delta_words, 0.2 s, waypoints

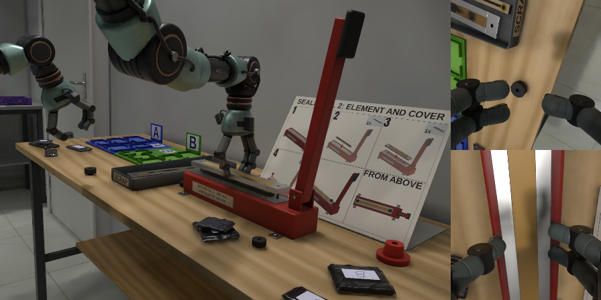R 35 232 924, 0 100 0, 76 0 65, 38, tips 0 -27 145, 12 28 146, -12 28 146. L -384 178 1039, 26 88 39, -58 46 -67, 26, tips 0 22 130, 12 -21 130, -12 -21 131. Base. Camera 324, 1 19 98, 100 -4 0

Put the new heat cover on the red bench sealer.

R right 1 down 10 tipaway 0 close 14t500525490i500479493m500479493 L right 0 tipaway 0 close 1t500499499i500500500m500500500 B500500500
